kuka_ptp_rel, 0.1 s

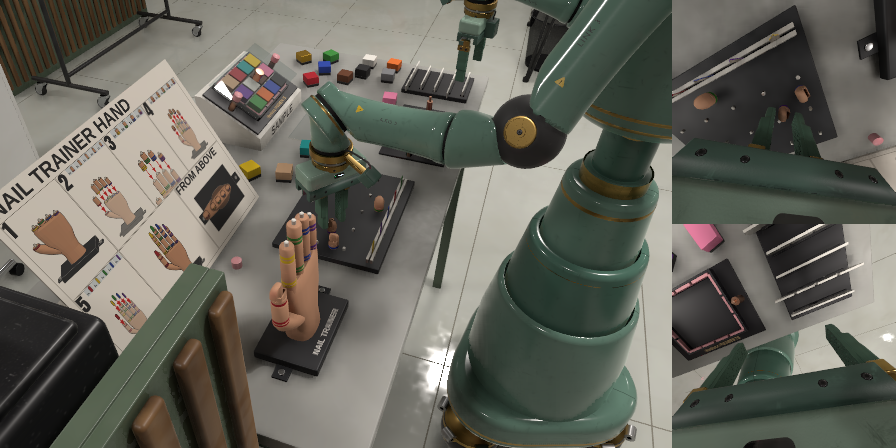R joints 6 -1 -9 100 48 -132 57, 366 -189 107, 0 0 -100, 0 -100 0, 110. L joints 16 25 -11 73 59 -102 5, 412 370 46, -1 0 -100, 48 88 -1, 25. Torso joints 498. Base. Camera 46 1017 693, 36 -65 -67, -87 -49 1

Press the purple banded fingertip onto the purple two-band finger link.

L: PTP_REL {A1 -0.02, A2 -0.15, A3 -0.21, A4 -0.65, A5 -0.47, A6 0.92, A7 -0.47}
